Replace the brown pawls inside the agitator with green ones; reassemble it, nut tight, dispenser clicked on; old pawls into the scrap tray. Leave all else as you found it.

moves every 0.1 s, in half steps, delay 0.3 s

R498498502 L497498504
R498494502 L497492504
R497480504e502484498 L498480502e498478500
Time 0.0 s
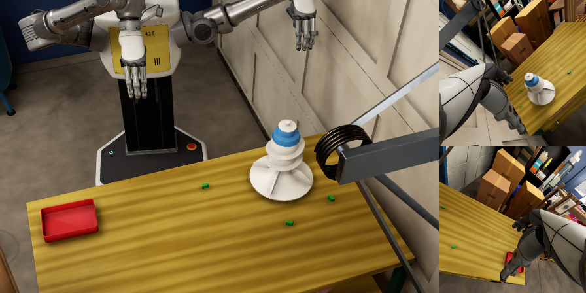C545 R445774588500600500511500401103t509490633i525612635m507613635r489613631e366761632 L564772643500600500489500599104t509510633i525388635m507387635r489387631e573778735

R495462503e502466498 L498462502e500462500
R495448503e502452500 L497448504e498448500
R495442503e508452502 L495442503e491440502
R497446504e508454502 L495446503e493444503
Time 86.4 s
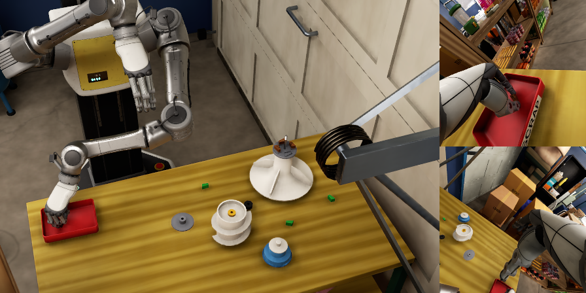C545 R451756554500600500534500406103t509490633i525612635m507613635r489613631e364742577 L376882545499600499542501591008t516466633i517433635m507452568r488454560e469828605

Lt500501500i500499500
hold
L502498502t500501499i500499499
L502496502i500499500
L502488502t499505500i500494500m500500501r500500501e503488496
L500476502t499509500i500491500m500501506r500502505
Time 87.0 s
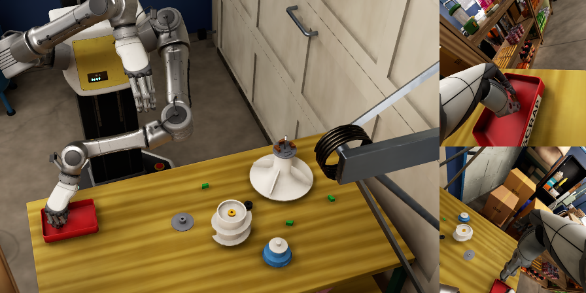C545 R451756554500600500534500406103t509490633i525612635m507613635r489613631e364742577 L376882545499600499542501591010t516468634i517432635m507452568r488454560e469828605

L500464502t498511500i499489500r501503507
L504454503m499500507r501502507
L520438504500496502500t499504501m499500506r501501506
L542426506502492502500m500500506r500500504
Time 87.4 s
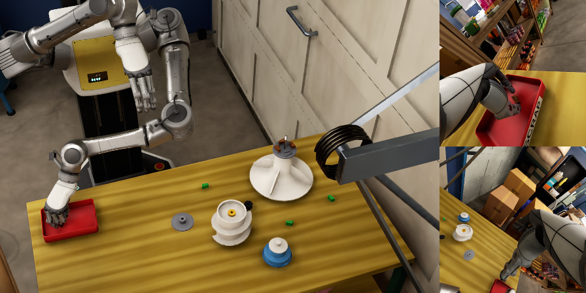C545 R451756554500600500534500406103t509490633i525612635m507613635r489613631e364742577 L376878545499600499542501591023t514476633i517422635m507453573r489456565e469825604

L569426512502490502500i500499500m500500502e567462503
L593434514502490502500m500500502e586464511
L607444515502488502500e596474521
L611452516504488503500e598480529
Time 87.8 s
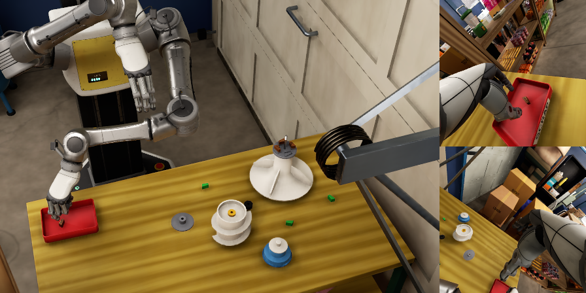C545 R451756554500600500534500406103t509490633i525612635m507613635r489613631e364742577 L383865546498600499538502592029t513481634i516418635m507453579r489457571e477819604

L613462516504488503500e597484535
L615466516504488503500e596484541
L617470517502486502500e593486547
L617474517502486502500
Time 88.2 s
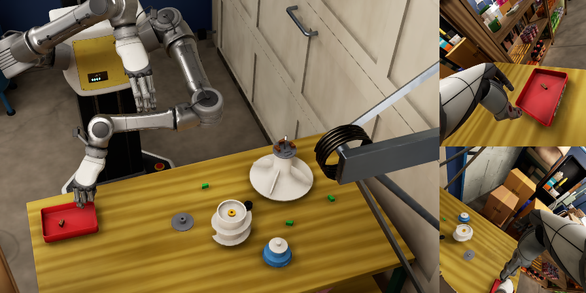C545 R451756554500600500534500406103t509490633i525612635m507613635r489613631e364742577 L405855549495600499530502595029t513481634i516418635m507453580r489457571e497814609

L619478515502486502500
L619480515504488503500
L617480515504488503500
L617482517502488502500e572484567
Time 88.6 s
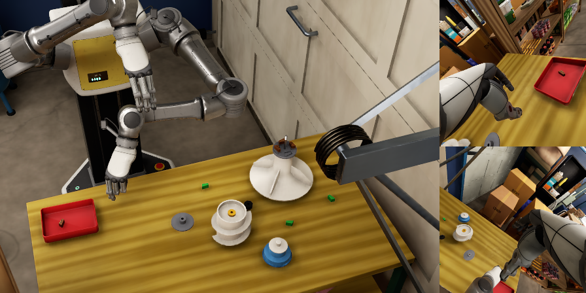C545 R451756554500600500534500406103t509490633i525612635m507613635r489613631e364742577 L429849552493600499521502598029t513481634i516418635m507453580r489457571e516812620

L617484517502488502500e571480573
L617486517502486502500
L617488517502486502500
L617490515502486502500
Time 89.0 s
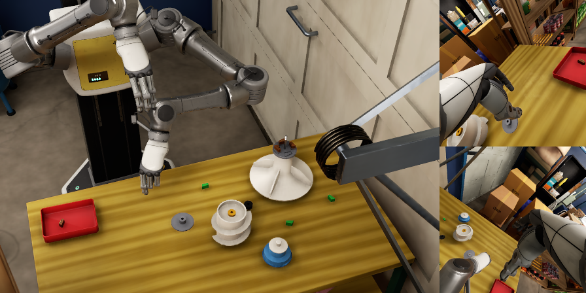C545 R452756554500600500534500406103t509490633i525612635m507613635r489613631e364742577 L454846555491600500513501599029t513481634i516418635m507453580r489457571e532809634

L615492515502488502500
L615492515502488502500
L617494517500488502500e536480574
L617496517500486502500
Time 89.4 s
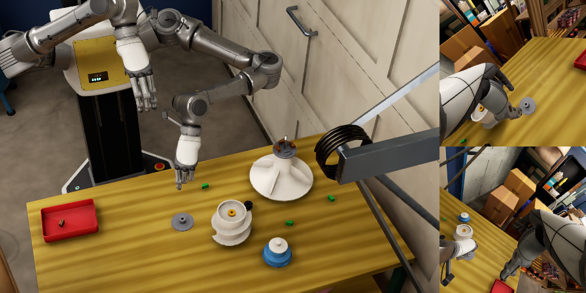C545 R452756554500600500534500406103t509490633i525612635m507613635r489613631e364742577 L478844558488599500503501600029t513481634i516418635m507453580r489457571e543806650

L615496516500486502500
L615500516502486502500
L615500515500488502500
L615504516500488502500
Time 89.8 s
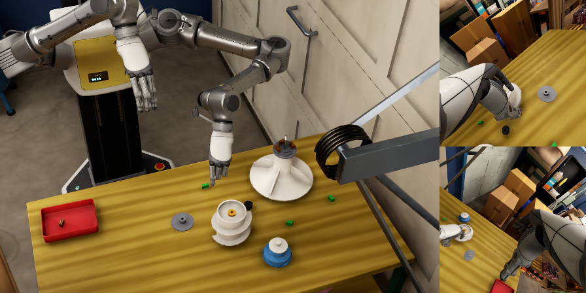C545 R452756554500600500534500406103t509490633i525612635m507613635r489613631e364742577 L502843561486599498494501600029t513481634i516418635m507453580r489457571e550802665

L615504516499488504500
L615508516499486504500e507490538
L615510516500486502500e506490532
L613512516500486502500e504498521
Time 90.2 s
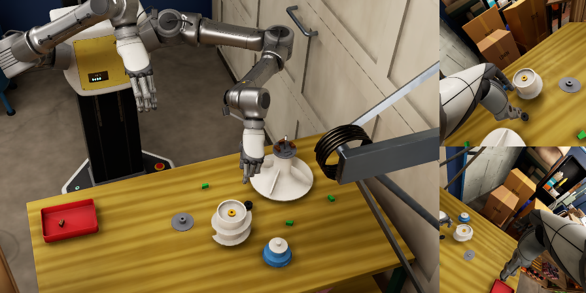C545 R452756554500600500534500406103t509490633i525612635m507613635r489613631e364742577 L524844563484599497486500599029t513481634i516418635m507453580r489457571e553800674

L613516516500486502500e503504517
L613518516500486502500e501508506
L613526516500488502500e500512500
L609528515498488502500e499516494
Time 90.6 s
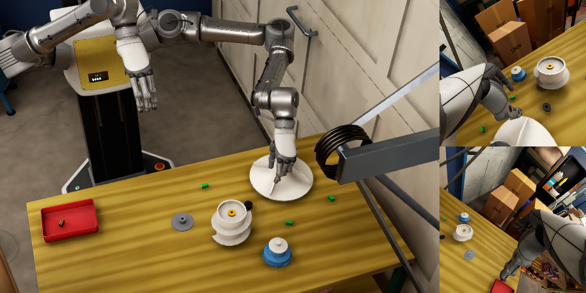C545 R452755554500600500534500406103t509490633i525612635m507613635r489613631e364742577 L548847566481598496477500597029t513481634i516418635m507453580r489457571e554798682

L607536515498486502500e499520484
L605544515500486500500
L599554513500486500500
L589564513498488502500
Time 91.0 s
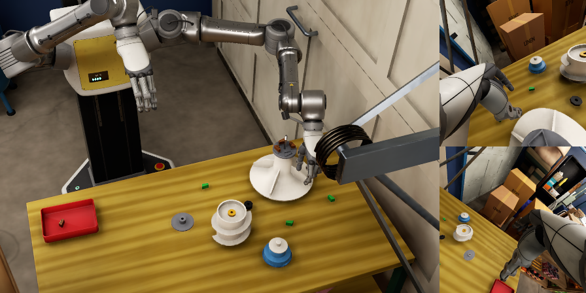C545 R452756554500600500534500406103t509490633i525612635m507613635r489613631e364742577 L571853569480598493469500595029t513481634i516418635m507453580r489457571e554800683

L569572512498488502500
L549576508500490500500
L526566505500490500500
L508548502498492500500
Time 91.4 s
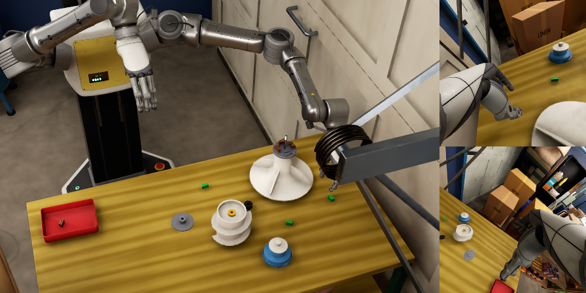C545 R452756554500600500534500406103t509490633i525612635m507613635r489613631e364742577 L593867571478597490459500591029t513481634i516418635m507453580r489457571e553808677

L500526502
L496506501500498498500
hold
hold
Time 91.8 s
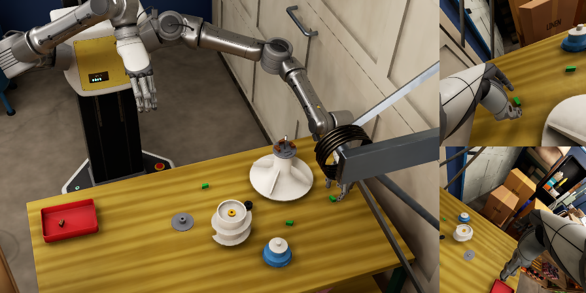C545 R452756554500600500534500406103t509490633i525612635m507613635r489613631e364742577 L597878572477597489455500589029t513481634i516418635m507453580r489457571e552814675

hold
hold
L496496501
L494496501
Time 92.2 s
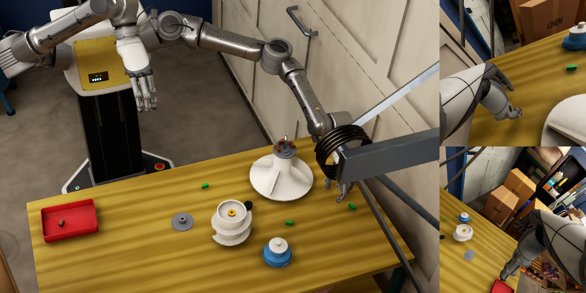C545 R452756554500600500534500406103t509490633i525612635m507613635r489613631e364742577 L597878572478597489454500589029t513481634i516418635m507453580r489457571e552814675

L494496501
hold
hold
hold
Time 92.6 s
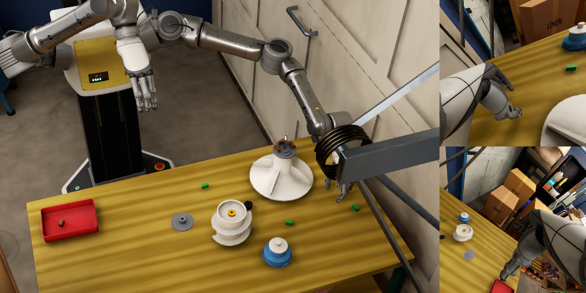C545 R452756554500600500534500406103t509490633i525612635m507613635r489613631e364742577 L597878572478597489454500589029t513481634i516418635m507453580r489457571e552814675

B502506498
B504518493
B507528489
B507529489
B505520494
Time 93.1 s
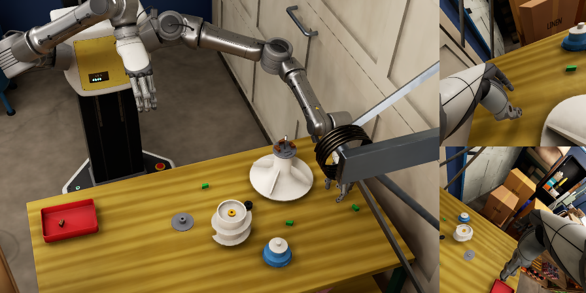C545 R452755554500600500534500406103t509490633i525612635m507613635r489613631e366742578 L598877570479597489455500589029t513481634i516418635m507453580r489457571e555814674

L494494501
hold
hold
hold
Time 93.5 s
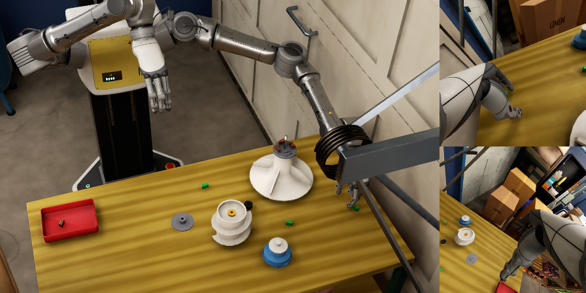C545 R462756554499600500532500405103t509490633i525612635m507613635r489613631e372742580 L606879567477597490457499590029t513481634i516418635m507453580r489457571e563814672

hold
hold
hold
hold
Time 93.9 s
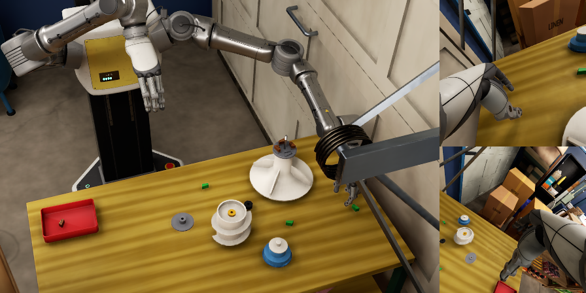C545 R459756554500600500532500405103t509490633i525612635m507613635r489613631e372742580 L604878567478597490457500590029t513481634i516418635m507453580r489457571e562814672

hold
hold
L507494495504498493500
L517490487507496483500
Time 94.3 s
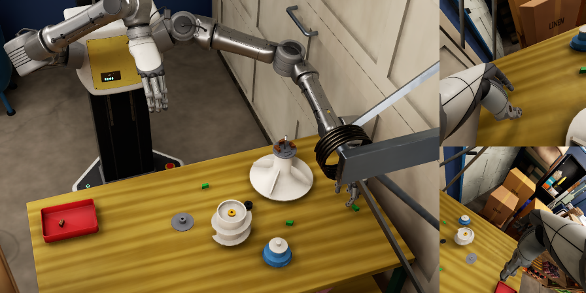C545 R459755554500600500532500405103t509490633i525612635m507613635r489613631e372742580 L604878567478597490457500590029t513481634i516418635m507453580r489457571e563814672

L529488477511496478500
L534492474511496476500
L531496476511496478500
L524500482510498480500
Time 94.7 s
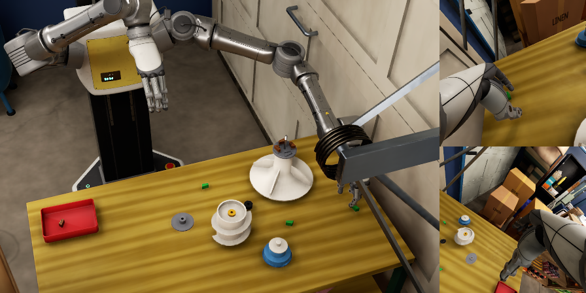C545 R459756554500600500532500405103t509490633i525612635m507613635r489613631e372742580 L608877565487599494455500589029t513481634i516418635m507453580r489457571e561813668

L512500490
L502498498
hold
hold
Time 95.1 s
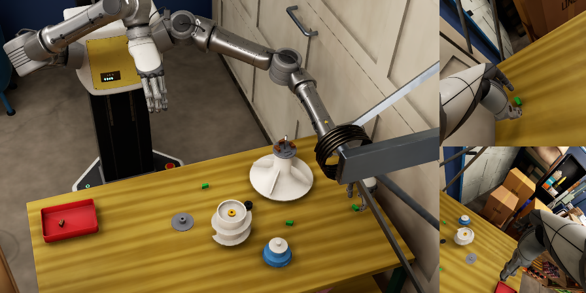C545 R459756553500600500532500405103t509490633i525612635m507613635r489613631e372742580 L614877561499600500454500589029t513481634i516418635m507453580r489457571e559814660

L495502503500506498500t500497500i500501501
L495510505498512498500t501494500i500504501
L495516505t501494500i500505500
L497520506500504500500t501495500i500507500
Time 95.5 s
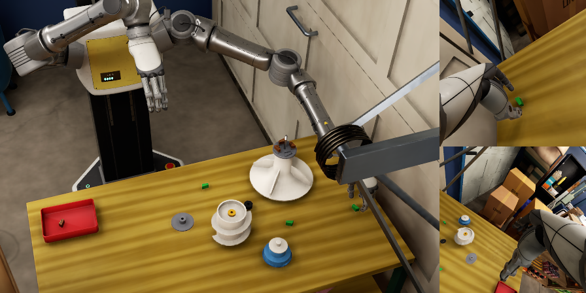C545 R459755554500600500532500405103t509490633i525612635m507613635r489613631e372742580 L615877561500600500455500589028t514480634i516418635m507453580r489457571e558814659

L497516504t501495500i500507500
L498512502t501495500i500506500
L496504501t501495500i500507500
Lt501495500i500507500
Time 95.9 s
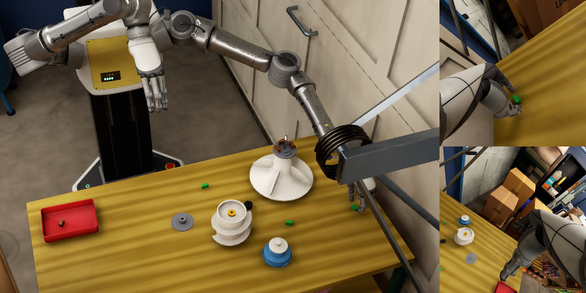C545 R459756554500600500532500405103t509490633i525612635m507613635r489613631e372742580 L615882561500600500459500591018t515473635i516425636m507453580r489457571e557817658

L495496503t501495500i501507500
Lt501495500i501507500
Lt500497499i500505499
Lt501492498i501509497m500500498r500500499
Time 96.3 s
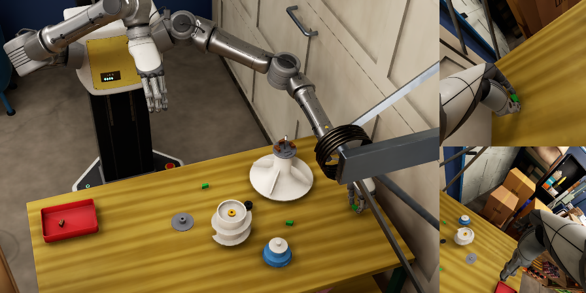C545 R459756554500600500532500405103t509490633i525612635m507613635r489613631e372742580 L615883561500600500459500591009t515468635i517432636m507453580r489457571e557817658

Lt501488496i502512495m500500496r500500497
Lt501487496
Lt501487496m500500497r500500497
Lt501488497m500500497r500500497
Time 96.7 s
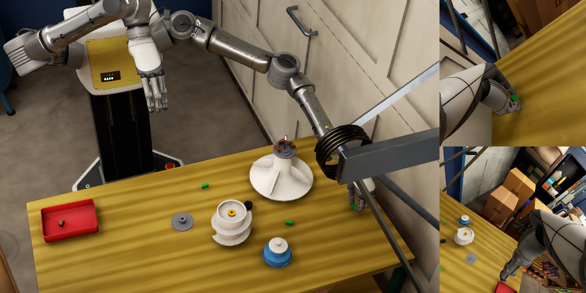C545 R459756554500600500532500405103t509490633i525612635m507613635r489613631e372742580 L615883561500600500459500591008t515468635i517434636m507453579r489457570e557817658

Lt501489497m500500497r500500497
hold
Lt501488497m500500497r500499497
L497496504
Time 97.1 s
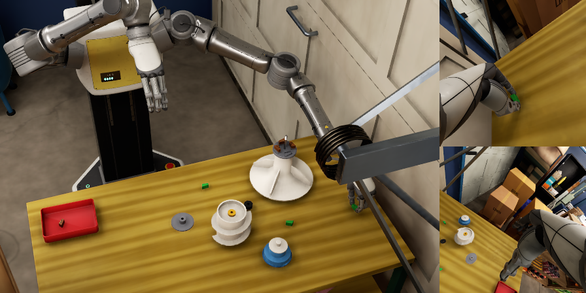C545 R459756554500600500532500405103t509490633i525612635m507613635r489613631e372742580 L615883561500600500459500591007t516467634i517434635m507453574r489457565e557817658

Lt501488497m500500497r500499497
Lt501488497m500500497r500499498
hold
Lt501488497m500499498r500499499
L495492503
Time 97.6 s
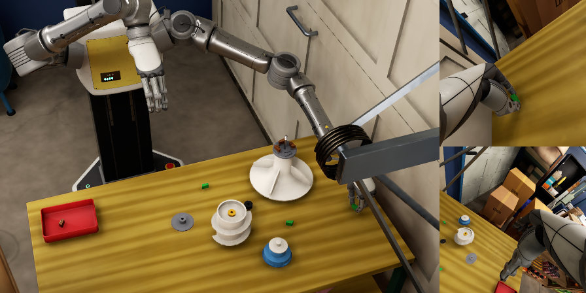C545 R459756554500600500532500405103t509490633i525612635m507613635r489613631e372742580 L615883562500600500459500591007t516467634i517434635m507452571r489455562e557817658

L495484503
L493472505500506500500
L487460506500520500500
L475448511500536500500
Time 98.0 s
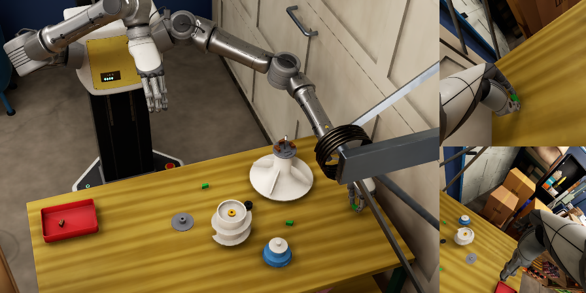C545 R459756554500600500532500405103t509490633i525612635m507613635r489613631e372742580 L615882562500600500459500591008t516467634i517434635m507451568r489454561e558817659

L462440517500550500500
L450434525500556500500
L437430530500560502500e513466529
L430430535500562502500e513464527
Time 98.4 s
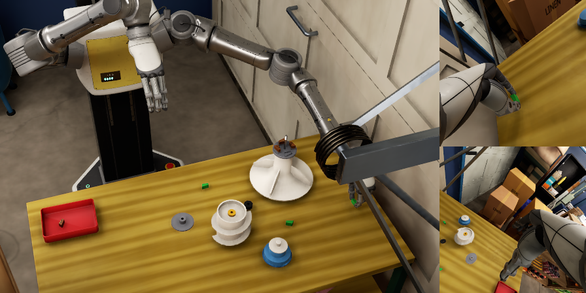C545 R459756554500600500532500405103t509490633i525612635m507613635r489613631e372742580 L612874563501600500475500597008t516467634i517434635m507451568r489454561e560812663

L424432536500562502500
L422438536500562502500
L419440537500562502500
L419444539502562502500
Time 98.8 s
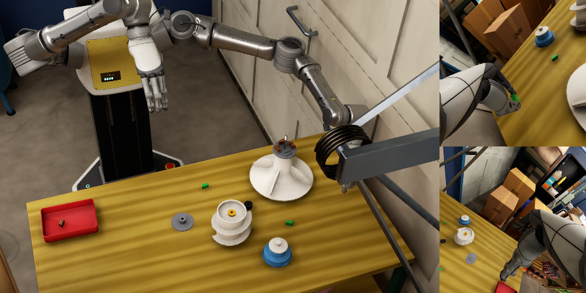C545 R459756554500600500532500405103t509490633i525612635m507613635r489613631e372743580 L600861569502600499517501599008t516467634i517434635m507451568r489454561e563805671

L417446539502560502500
L417450539501560504500
L415454540501562504500
L419458539502562502500e498486489
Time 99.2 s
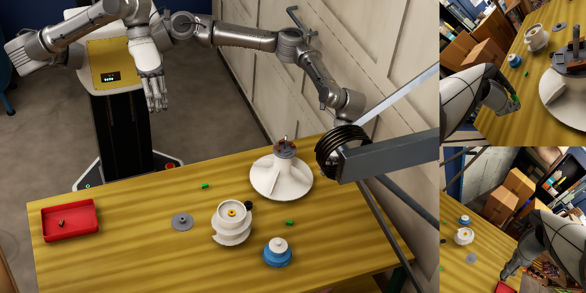C545 R459756554500600500532500405103t509490633i525612635m507613635r489613631e372743580 L584850576502600498557500582008t516467634i517434635m507451568r489454561e565801676

L424466536502558502500
L435476532502550502500
L444486526504542503500
L462498517504528503500
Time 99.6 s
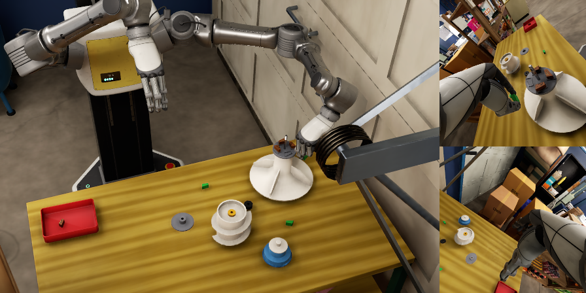C545 R459756554500600500532500405103t509490633i525612635m507613635r489613631e372743580 L570842583500600498583501556008t516467634i517434635m507451568r489454561e565799677

L480510508502514500500
L493514505
L498512502
L498506502
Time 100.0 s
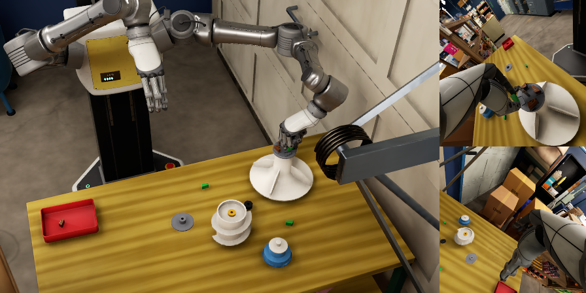C545 R459756554500600500532500405103t509490633i525612635m507613635r489613631e372742580 L559840588499600499596501528008t516467634i517434635m507451568r489454561e565798676

hold
hold
hold
L496502499513500498500
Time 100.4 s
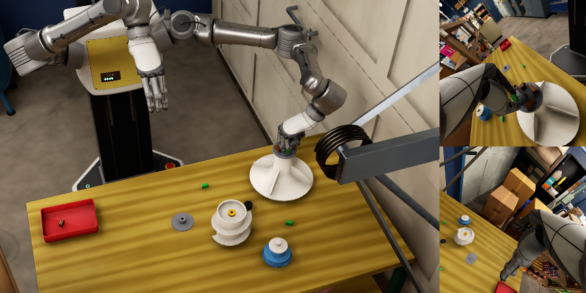C545 R459756554500600500532500405103t509490633i525612635m507613635r489613631e372742580 L558842588499600499596501528008t516467634i517434635m507451568r489454561e565799676

L496506497524502494500
L495508495524502492500
L494506497513500494500
L496502499
L496500501498500500500
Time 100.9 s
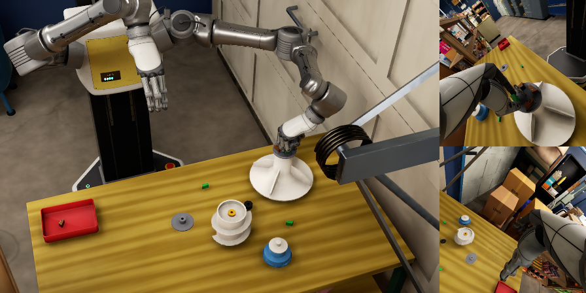C545 R459756554500600500532500405103t509490633i525612635m507613635r489613631e372742580 L558843588501600509596496527008t516467634i517434635m507451568r489454561e563800670

L498500502491500504500
L497502504484500507500
L499502506484500507500
L500500508487500506500
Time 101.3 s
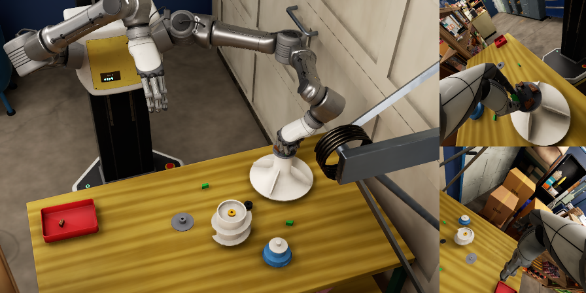C545 R459755554500600500532500405103t509490633i525612635m507613635r489613631e372742580 L558844588503599512596494527008t516467634i517434635m507451568r489454561e563800670

L499496506491500504500
hold
hold
Lt503487496i501510497m500500499r500499499
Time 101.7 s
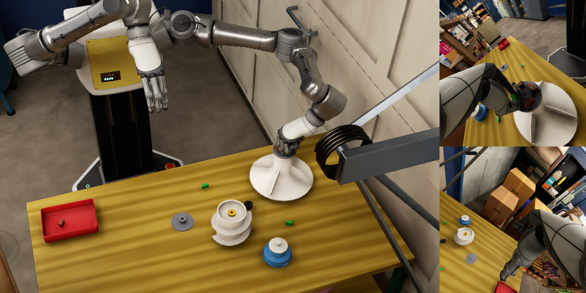C545 R459756554500600500532500405103t509490633i525612635m507613635r489613631e372742580 L558845588498600502596502527008t516467634i517434635m507451568r489454561e564801675

hold
L498498502
L498500502
hold
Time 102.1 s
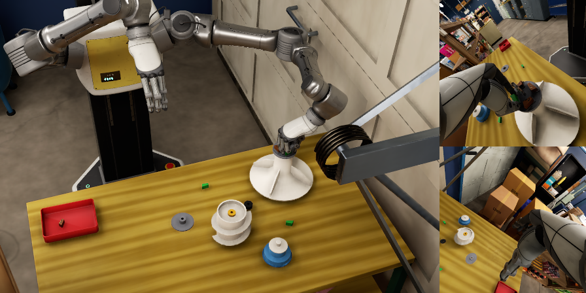C545 R459756553500600500532500405103t509490633i525612635m507613635r489613631e372742580 L558845588497600501596502527008t516467634i517434635m507451568r489454560e564801675

L498500502t503489497i502512497
hold
hold
Lt501495499i500506499
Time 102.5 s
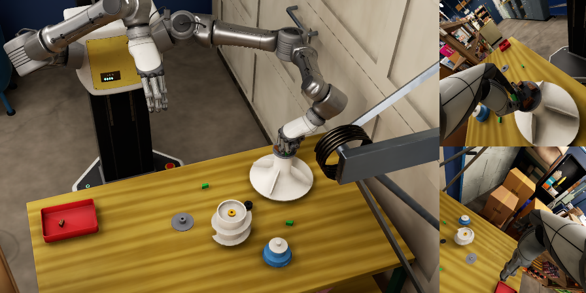C545 R459756554500600500532500405103t509490633i525612635m507613635r489613631e372742580 L558845588497600501596502527007t516466634i517433636m507451567r489453560e564801675

Lt500499500i499500500
Lt500501500
Li500499500
Lt500501500
L498498502t500501500i500499500
Lt499505500i500495499m500500501r500500501
L498496502t498510500i500490499m500500502r500502505
L498490502t498513500i500488499m500501507
L498482502t498512500i500491500r500501506
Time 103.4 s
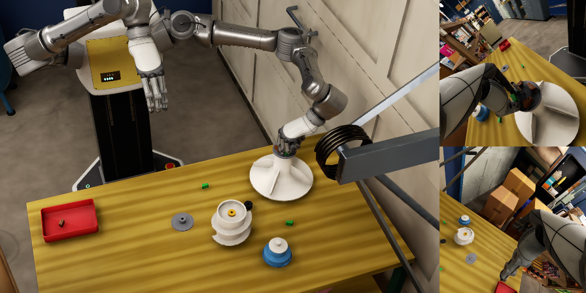C545 R459756554500600500532500405103t509490633i525612635m507613635r489613631e372742580 L558845588497600501596502527012t515469634i516430636m507452567r489453560e564801675

L496474501t499505500i500496500m500500507r500501506
L496472501500498500500t500501500m500500506r500501505
L497478504500488500500t500498500m500500505r500501504
L501488506500474500500e506484524
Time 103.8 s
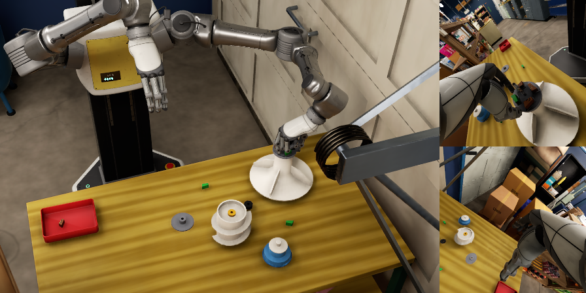C545 R459756554500600500532500405103t509490633i525612635m507613635r489613631e372742580 L558843588497600501596502527030t513482634i516418635m507453574r489455566e564801675

L502494511500466498500
L502494513498464498500
L500496512498462500500
L502494511498462500500
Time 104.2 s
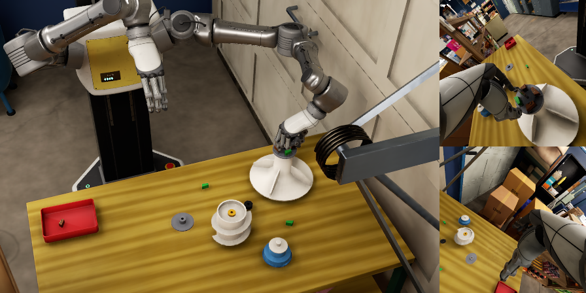C545 R459756554500600500532500405103t509490633i525612635m507613635r489613631e372742580 L559840589498600501591502541029t513481634i516418635m507453580r489456571e565797680

L502496511500462500500
L502496511500462500500
L500498510500462500500
L502496511498462498500
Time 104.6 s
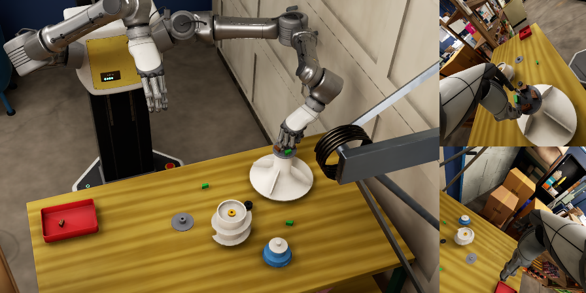C545 R459756554500600500532500405103t509490633i525612635m507613635r489613631e372742580 L560839591498600500577501564029t513481634i516418635m507453580r489456571e566793690

L502496511498462498500
L500496508498462500500
L500498508500462500500
L500498508500462498500
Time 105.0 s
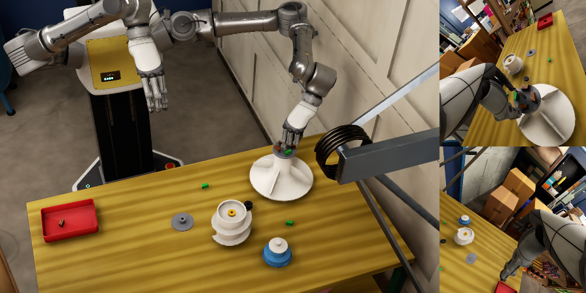C545 R459756554500600500532500405103t509490633i525612635m507613635r489613631e372742580 L561839593499600500557501582029t513481634i516418635m507453580r489456571e566789699

L502498509500462498500
L500498508500462498500
L500498508500462500500
L499498506500462500500
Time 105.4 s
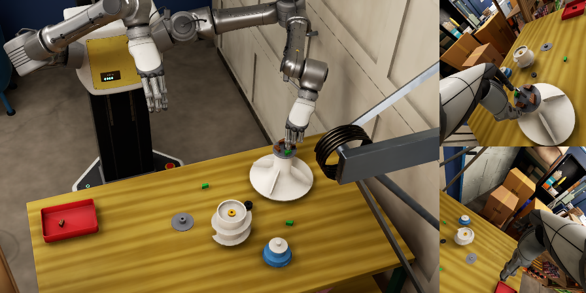C545 R459756554500600500532500405103t509490633i525612635m507613635r489613631e372742580 L561839594499600500532501595029t513481634i516418635m507453580r489456571e565785705

L499498506500464498500
L499500506500462498500
L499498504498462500500
L499498504498462500500
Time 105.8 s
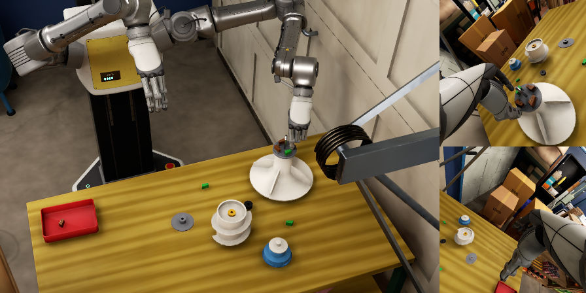C545 R459756554500600500532500405103t509490633i525612635m507613635r489613631e372742580 L562839595500600500506500600029t513481634i516418635m507453580r489456571e564782709

L499500504500466498500
L499500504500470498500
L498500502500482500500
hold
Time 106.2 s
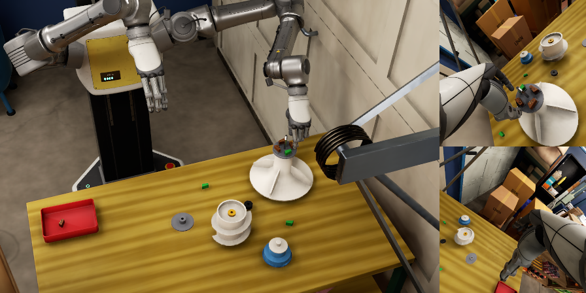C545 R459756554500600500532500405103t509490633i525612635m507613635r489613631e372742580 L562839596500600500483500599029t513481634i516418635m507453580r489456571e564782710

hold
hold
L495502503t501497500i500503500
L495508505502498500500t501495500i500505500
L495514505
